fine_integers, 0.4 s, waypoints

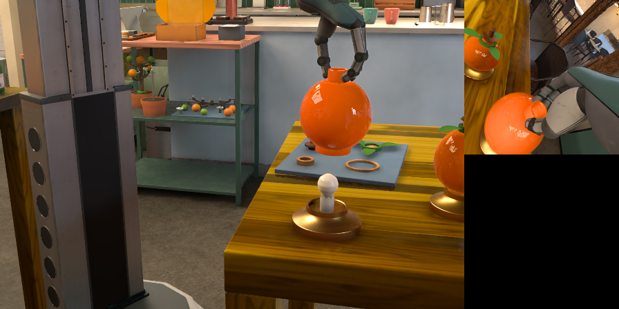R 692 28 266, -1 0 -100, 100 1 -1, 26, tips 16 25 124, 24 66 126, 6 66 125. Camera 1203 -741 409, -67 68 -30, 71 70 -1
69222,2753,26554,-22002,-22326,24,2597,1645,2508,12434,2432,6576,12587,609,6633,12537

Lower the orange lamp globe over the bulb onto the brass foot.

70158,-59,24732,-22478,-21939,-16,1202,1824,4164,11969,2283,5778,12368,647,5786,12236
